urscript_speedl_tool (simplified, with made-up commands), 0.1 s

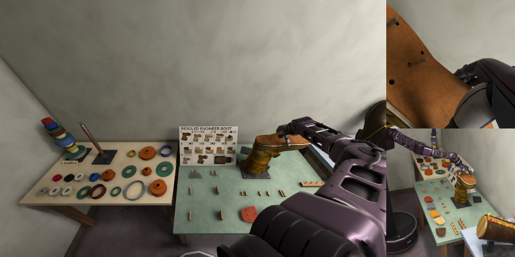R 497 508 507, 33 94 -1, 1 0 100, 81, tips 11 -14 102, 17 92 103, 4 91 103, -10 94 100, -24 86 87. Base. Camera 821, 0 65 76, 100 0 0

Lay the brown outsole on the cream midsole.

speedl(in_tool([0.000, 0.000, 0.000, 0.00, 0.00, 0.00]), a=5)
rq_move(0)
set_thumb([0.000, -0.100, -0.030])
set_index([0.010, 0.030, -0.020])
set_middle([0.000, 0.010, -0.010])
set_ring([0.000, 0.030, -0.010])
set_little([0.000, 0.000, 0.000])
set_base([0.000, 0.000, 0.00])
